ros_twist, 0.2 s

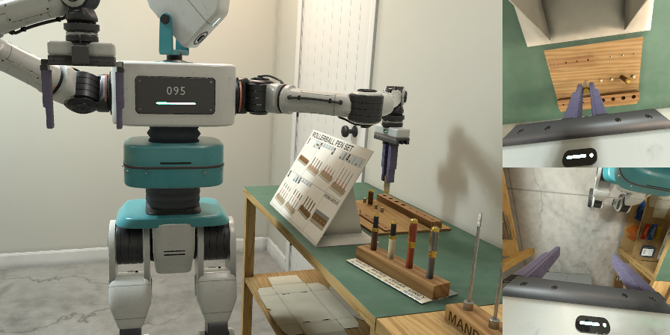R 350 -200 351, 0 0 -100, 0 100 0, 128. L 26 675 141, 0 1 -100, -100 -9 0, 16. Base. Camera 1437 -65 486, -96 20 -21, 20 98 3

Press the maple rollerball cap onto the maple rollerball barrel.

right_twist: {linear: {x: 0.000, y: 0.000, z: 0.000}, angular: {x: 0.00, y: 0.00, z: 0.00}}
right_gripper: {position: 0.128}
left_twist: {linear: {x: 0.212, y: -0.077, z: 0.053}, angular: {x: -0.02, y: 0.01, z: 0.11}}
left_gripper: {position: 0.000}
cmd_vel: {linear: {x: 0.000, y: 0.000}, angular: {z: 0.00}}
